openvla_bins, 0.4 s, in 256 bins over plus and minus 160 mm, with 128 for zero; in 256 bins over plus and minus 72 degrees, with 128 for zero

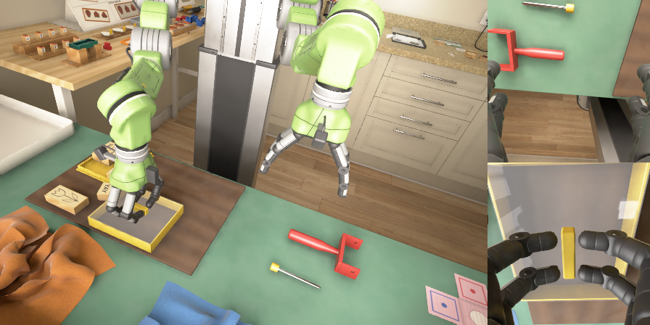R -233 103 677, -14 79 60, 36 -52 77, 17, tips 18 -17 131, 18 16 130, -18 16 130, -18 -17 130. L 114 21 580, -14 79 59, -95 -28 16, 126, tips 18 74 147, 18 -74 147, -18 -74 147, -18 74 147. Base. Camera 553, 14 -79 -59

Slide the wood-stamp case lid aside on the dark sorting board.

128 131 131 128 128 128 35 128 128 128 128 128 128 128 128 128 128 128 128 128 128 128 128 128 128 255 128 128 128 128 128 128 128 128 128 128 128 128 128 128 128
